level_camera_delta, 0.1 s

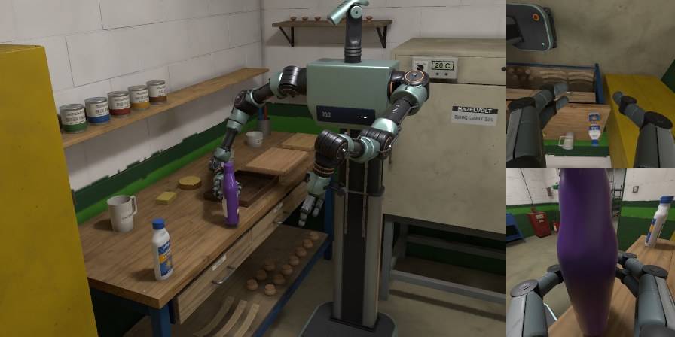R -130 807 1860, 25 20 -95, -97 -1 -26, 54, tips 0 -37 145, 12 34 147, -12 34 146. L 136 640 1294, -26 96 12, -45 -1 -89, 66, tips 0 42 146, 12 -41 147, -12 -41 147. Camera 947, -1 35 94, 100 4 0

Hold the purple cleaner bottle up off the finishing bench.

R513479447492487498485t500535488i500470491m500470492 L501500500500500500499t500500500i500500500m500500500
